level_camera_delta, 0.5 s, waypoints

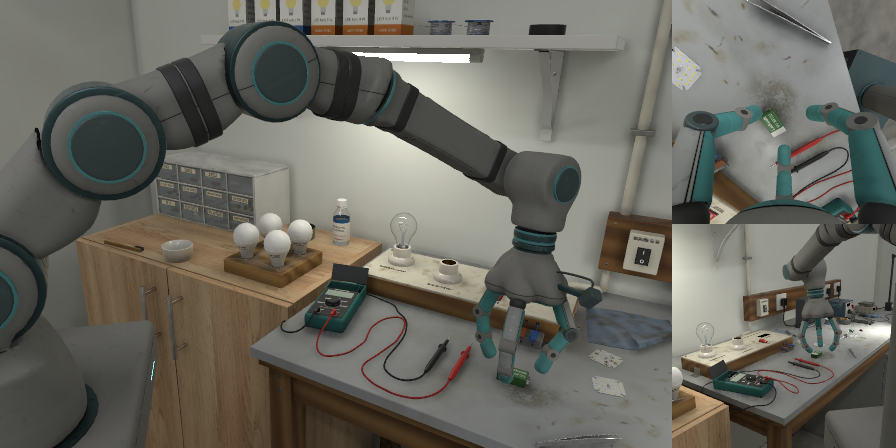R 284 451 682, -7 99 -12, -100 -7 1, 71, tips 0 -45 178, 39 23 179, -39 23 179. Camera 498, 1 32 95, 100 -2 0

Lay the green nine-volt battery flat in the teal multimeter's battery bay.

R500518500500501500500t500500499i500500499m499499499
